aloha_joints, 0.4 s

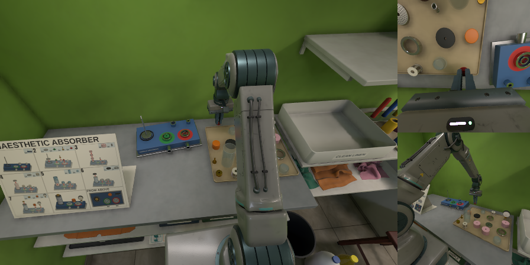R joints 4 42 -2 88 2 50 -10, 634 -52 102, 0 0 -100, -7 100 0, 7. Torso joints 592. Base. Camera 3 139 723, 67 -10 -73, -15 -99 0
[0.072, 0.733, -0.031, 1.531, 0.032, 0.877, -0.182, 0.06, 0.592, 0.000, 0.000, 0.000]

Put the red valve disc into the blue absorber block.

[-0.095, 0.710, -0.022, 1.574, 0.030, 0.857, -0.021, 0.06, 0.592, 0.000, 0.000, 0.000]
